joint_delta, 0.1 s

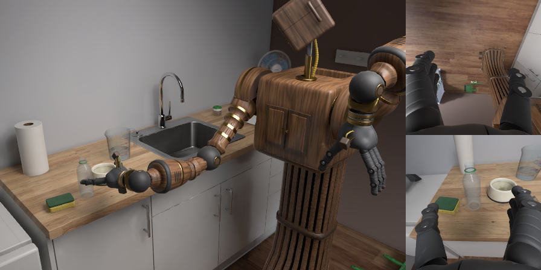R joints 45 -3 55 103 90 -10, 703 -435 1045, 6 -96 -26, -100 -6 -1, 126, tips 0 -75 145, 23 74 147, 0 74 147, -23 74 147. L joints -3 147 114 -36 67 -76, 434 371 1262, 0 0 -100, 0 -100 0, 126, tips 0 76 145, 23 -74 147, 0 -74 147, -23 -74 147. Torso joints 794. Camera 1289 689 1697, -66 -66 -37, -71 70 2

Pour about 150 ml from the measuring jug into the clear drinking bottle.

R500501500500499501500t500505500i500495500m500495500r500495500
